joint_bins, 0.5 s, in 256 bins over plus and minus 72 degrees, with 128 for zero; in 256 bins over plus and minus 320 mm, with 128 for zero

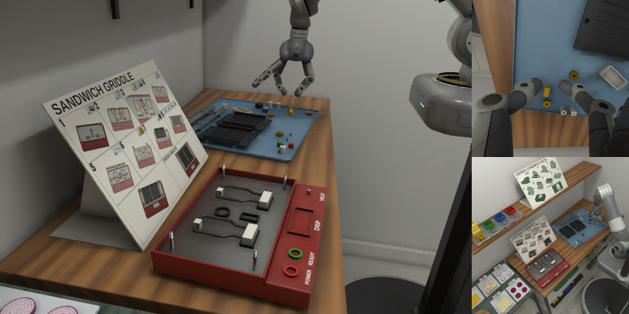R joints 8 34 -32 109 16 50 -71, 495 -291 982, 4 0 -100, 100 1 4, 24, tips 0 -25 175, 30 124 157, 0 23 178, -30 125 157. Torso joints 828. Base. Camera 403 980 1301, 20 -89 -42, -97 -23 3

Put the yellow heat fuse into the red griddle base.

143 143 131 114 135 129 127 42 128 128 128 128 128 128 128 128 128 128 128 128 128 128 128 128
